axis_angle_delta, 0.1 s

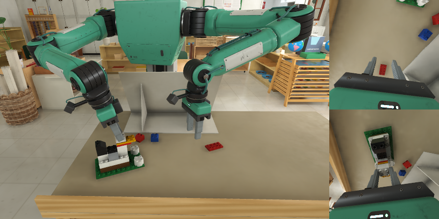R 618 56 862, -16 22 -96, -82 -57 1, 30. L 520 288 846, 0 0 -100, -81 -58 0, 46. Base. Camera 1081 337 1211, -86 -23 -45, -25 97 -1

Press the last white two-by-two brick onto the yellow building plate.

right position: -0.1 0.1 -1.2; rotation: -0.57 0.22 -0.79 0.1; gripper: 1.7
left position: 0.1 0.0 0.0
base: 0.0 0.0 0.0
